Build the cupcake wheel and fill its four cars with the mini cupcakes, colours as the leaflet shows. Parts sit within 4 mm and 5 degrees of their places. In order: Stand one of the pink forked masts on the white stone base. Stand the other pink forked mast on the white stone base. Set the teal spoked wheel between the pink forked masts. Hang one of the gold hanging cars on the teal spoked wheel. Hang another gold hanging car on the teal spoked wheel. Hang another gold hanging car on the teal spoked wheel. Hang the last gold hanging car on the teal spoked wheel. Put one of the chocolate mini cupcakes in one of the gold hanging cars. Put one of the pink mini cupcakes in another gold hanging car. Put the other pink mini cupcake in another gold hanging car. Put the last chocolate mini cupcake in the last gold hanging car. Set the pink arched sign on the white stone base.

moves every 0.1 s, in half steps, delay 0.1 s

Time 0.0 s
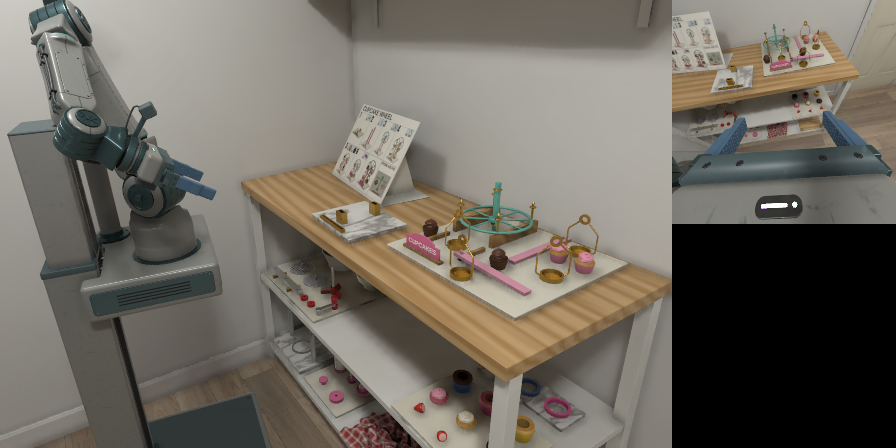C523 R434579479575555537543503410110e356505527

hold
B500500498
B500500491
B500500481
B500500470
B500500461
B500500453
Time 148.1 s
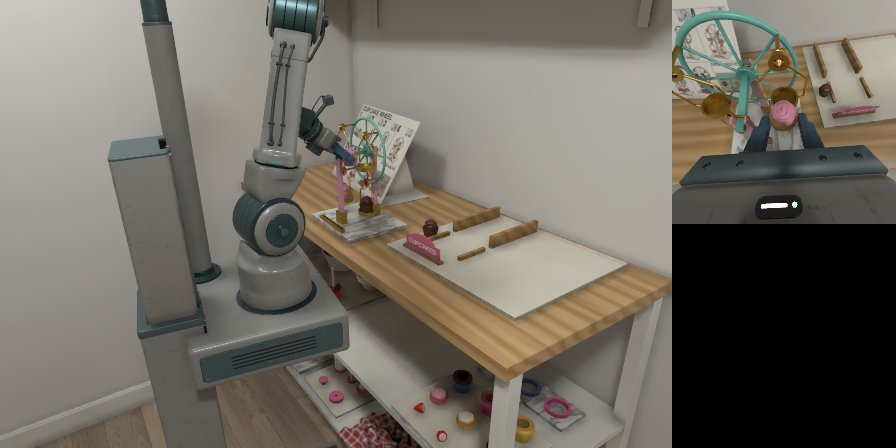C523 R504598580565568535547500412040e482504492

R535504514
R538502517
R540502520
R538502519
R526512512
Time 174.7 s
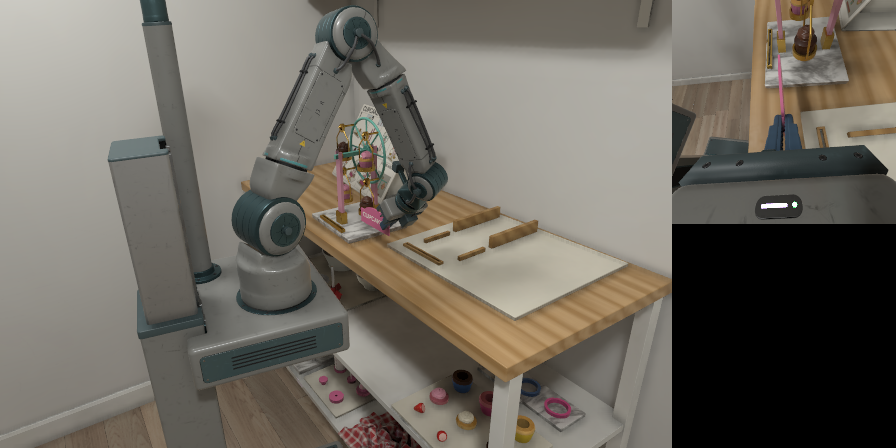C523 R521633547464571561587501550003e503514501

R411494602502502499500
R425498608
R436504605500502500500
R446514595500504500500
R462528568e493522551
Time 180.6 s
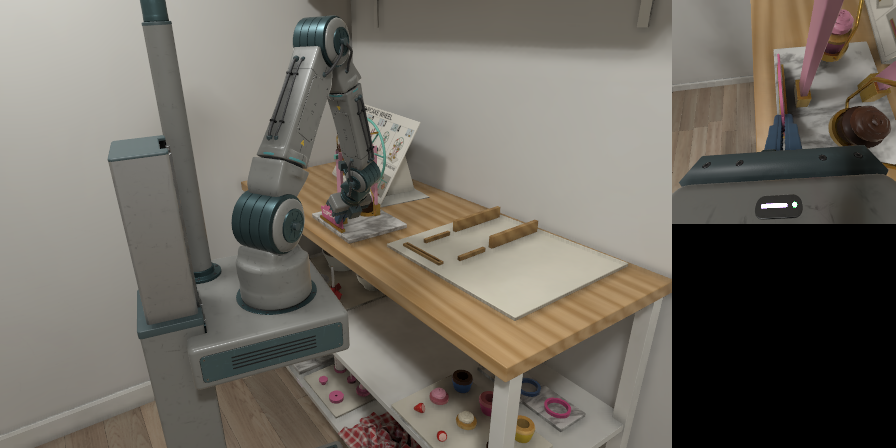C523 R495643581471576558588498547003e492518518

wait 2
R499498504505500503500
R501494504508502506500
R503496503507502504500
R502496501
hold
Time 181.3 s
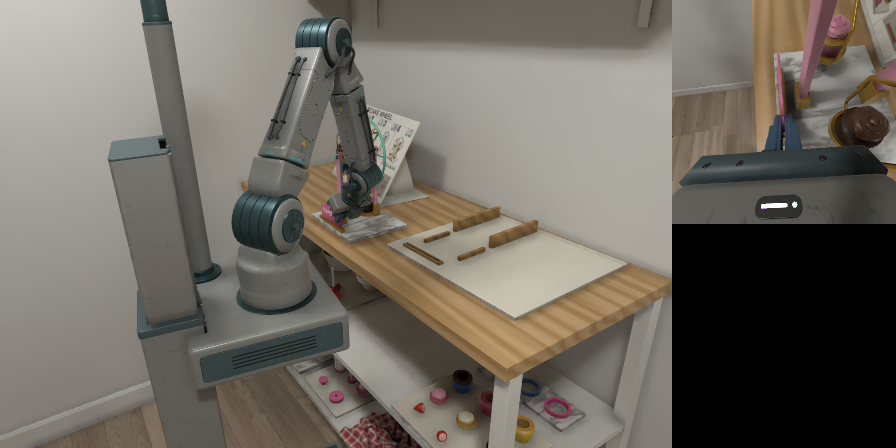C523 R495643581469573561588499547003e493518518

hold
hold
R499500498498500499500
R499500496495500497500
R499502496495498497500
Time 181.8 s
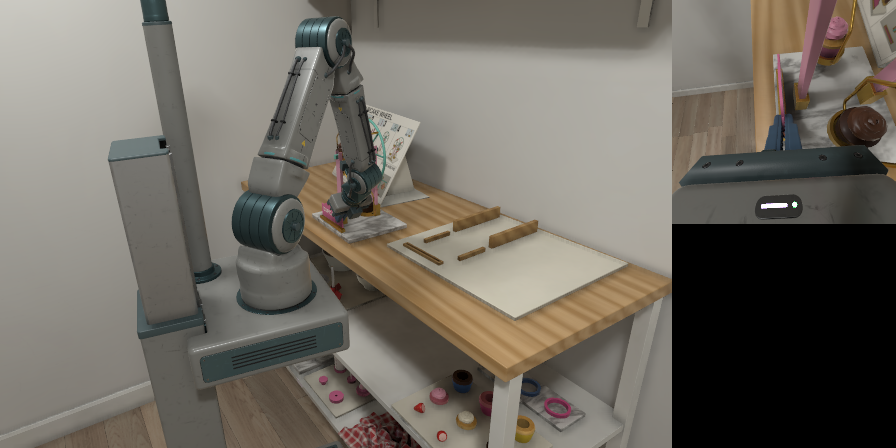C523 R495642581470573561589498546003e493518518

R501508496
R499512498
R498512501
R499512502498500501500
R500500500500500500500
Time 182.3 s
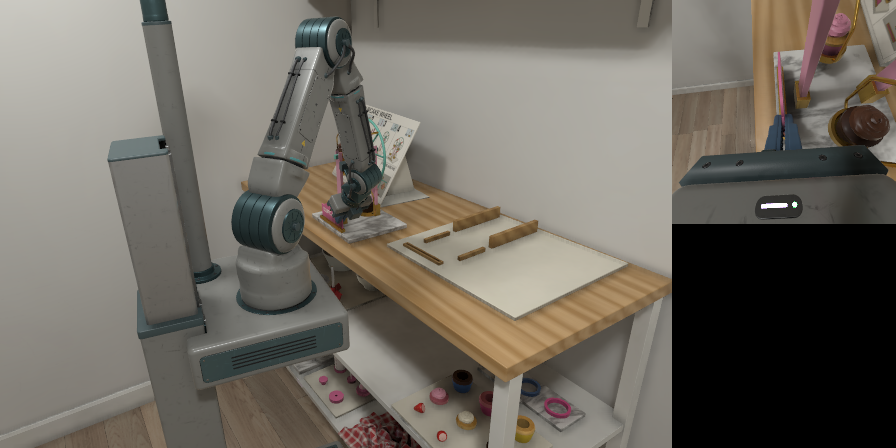C523 R495643581470574560588498547003e493518519

R499500502498500501500
hold
hold
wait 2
R499502498
R499500496502498499500
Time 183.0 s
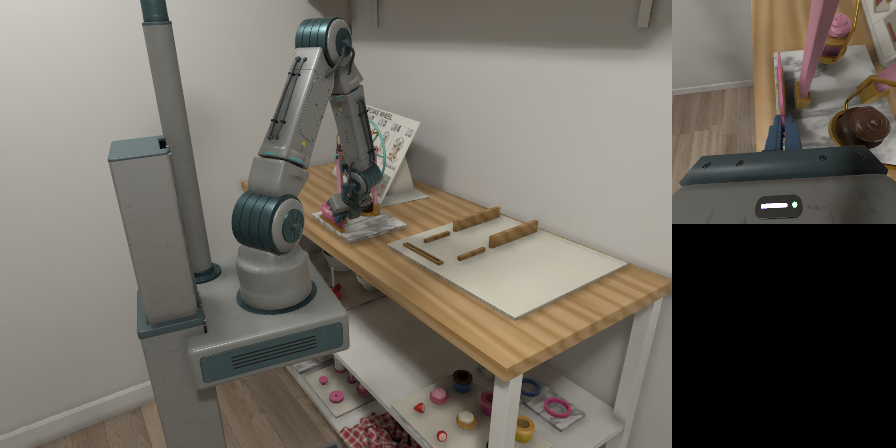C523 R494643581470574560588499547003e493518519

hold
hold
hold
hold
R501500498
R503500497498500499500
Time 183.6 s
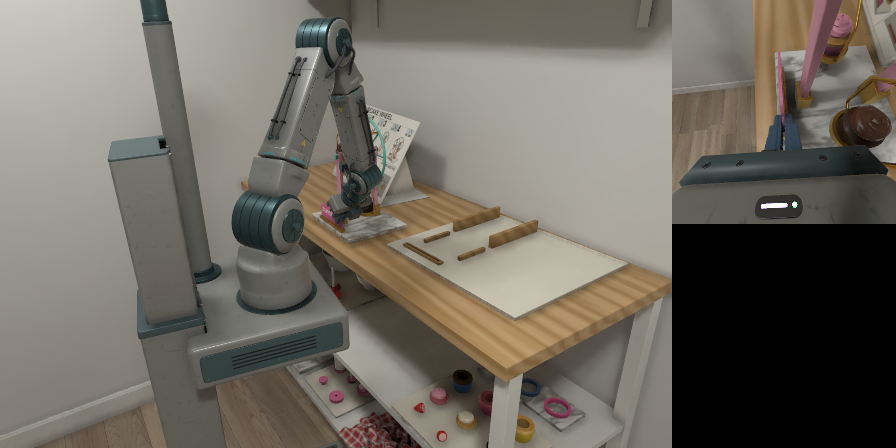C523 R494643581469574560588498548003e493518518

R503504497
R502508499
R500510500
R500500500500500500500
hold
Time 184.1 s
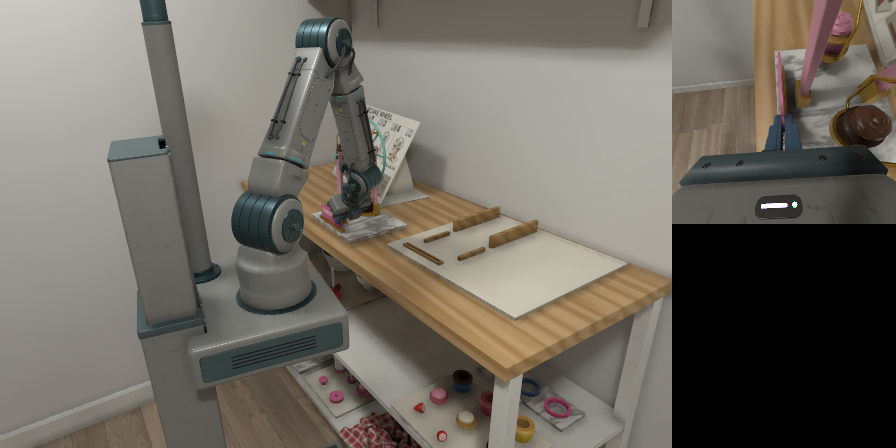C523 R494644581469574560588498548003e493518519

hold
hold
R501500502
hold
hold
R501500502505502503500
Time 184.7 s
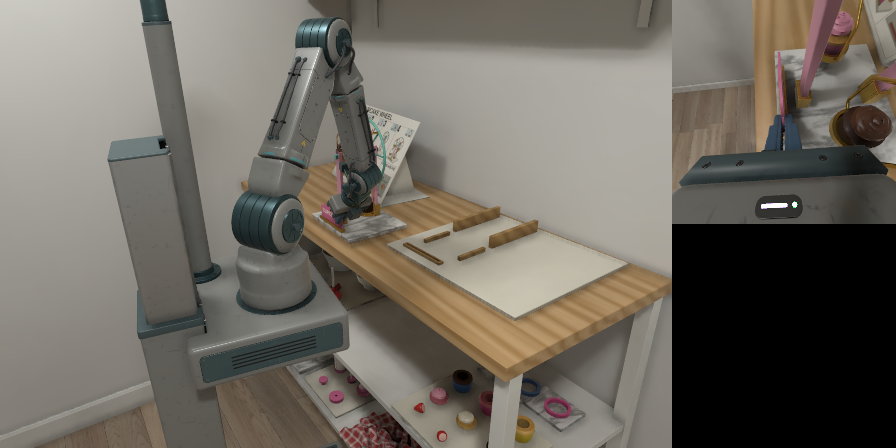C523 R494643581469574559588498548003e493518519

R502498499510502506500
R504500499510502506500
hold
hold
hold
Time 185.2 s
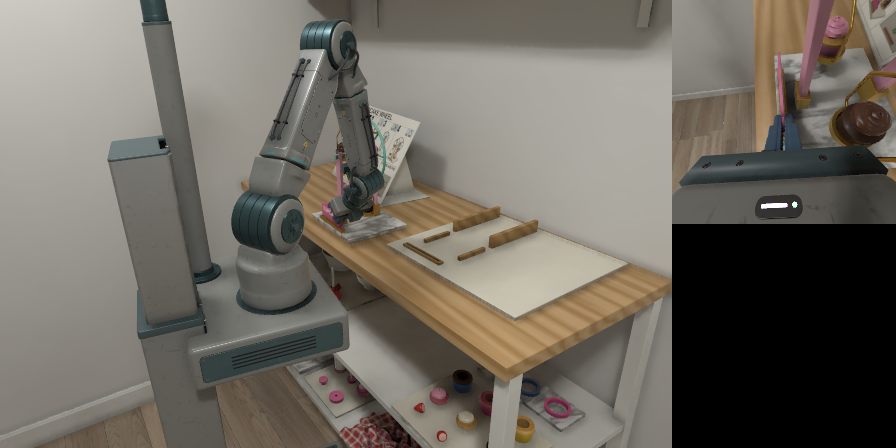C523 R495643581468570564588499547003e495520519

R504498499497500497500
R504498499495500495500
R504500499495500495500
R504506499
R502510499
R502510501
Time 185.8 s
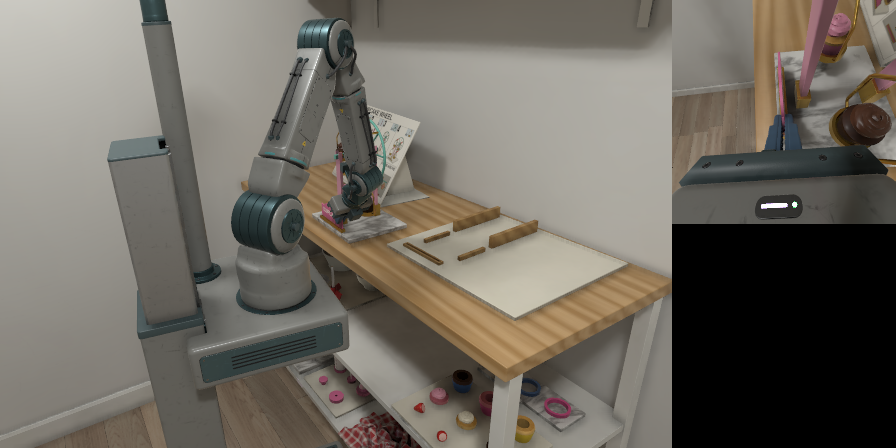C523 R495643581469573561588498547003e494519519

R502508501500500500500
R502506501502500501500
R502508501504500501500
R502510499504500501500
R504512499504502501500
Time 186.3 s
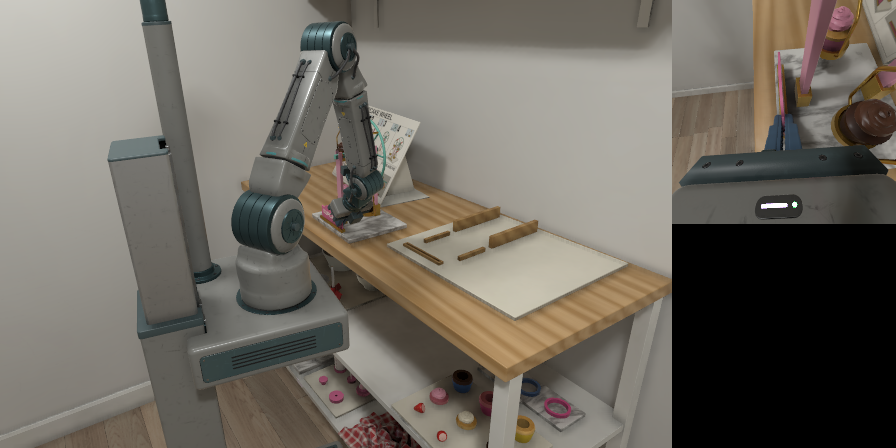C523 R495645581468571562588498547003e496521520

R501500502500500500500
R502500501
hold
hold
hold
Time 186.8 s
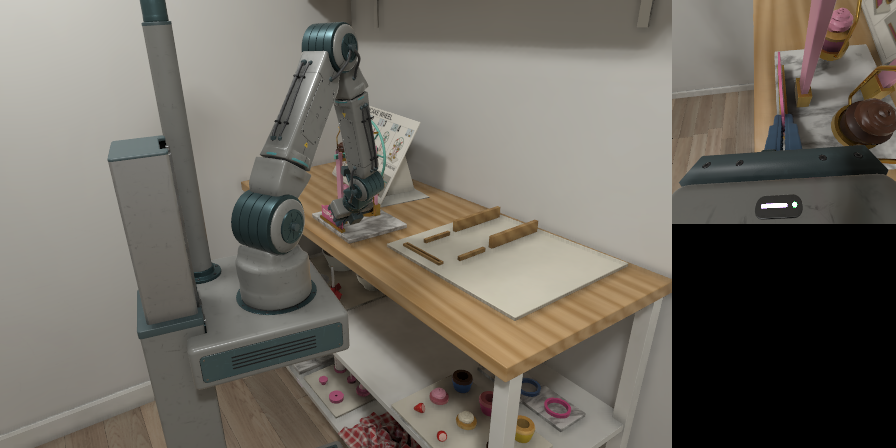C523 R495645581467571563588498547003e496521520

hold
R504494499502500499500
R505488497
R505488497
hold
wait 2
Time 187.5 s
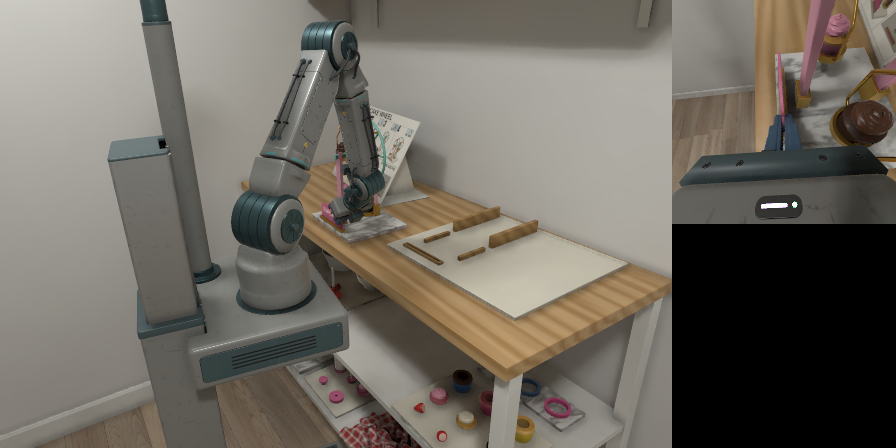C523 R495644581467570563588498548003e496520519

R504500499
R502500499495502497500
R502502501491502498500
R502504501491500498500
R502504501493500498500
R502504501
R502504499497502497500
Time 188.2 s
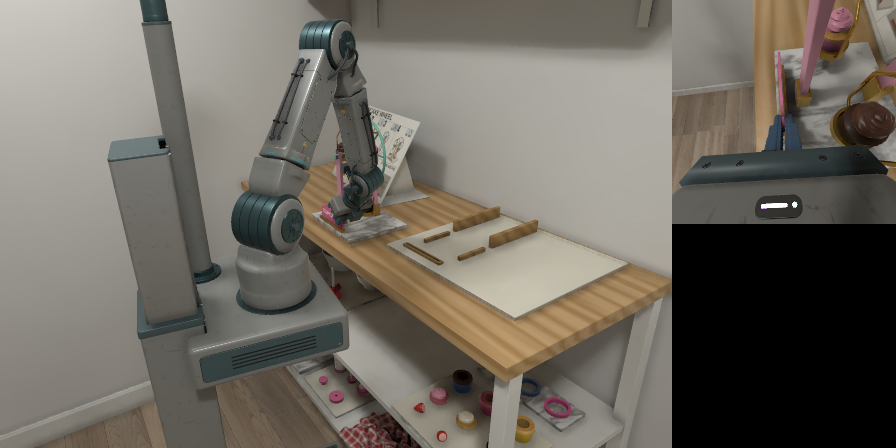C523 R495644581468574560588500547003e495519519

R502506499
hold
hold
hold
R502502499500500500510
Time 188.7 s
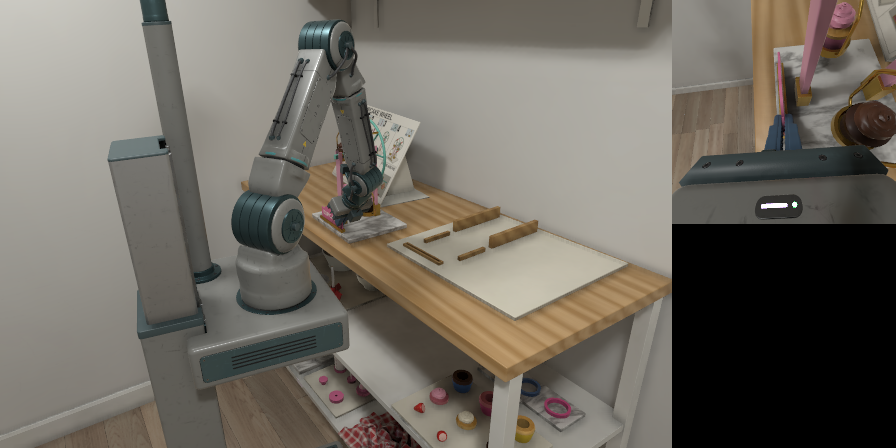C523 R495645581469575559588500547003e494519520

R502502499500500500505
R500500500
hold
R500498500499500498508
R500500500
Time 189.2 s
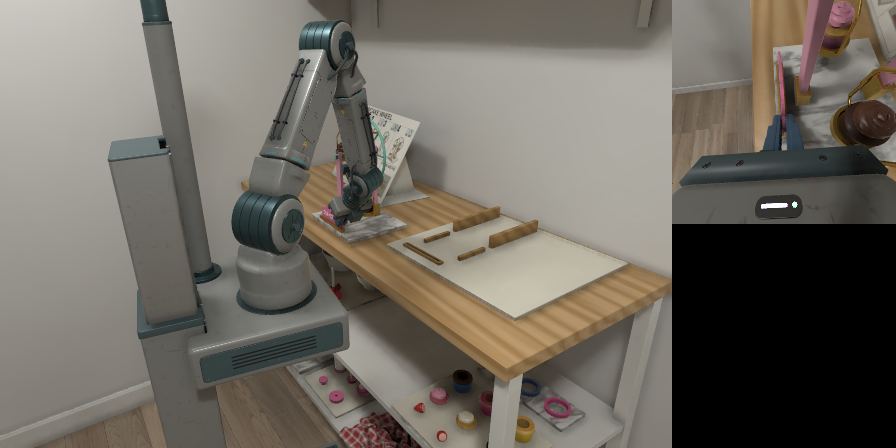C523 R495645581469575559588500547006e495520520

hold
hold
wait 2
R498500499500500500494
hold
hold
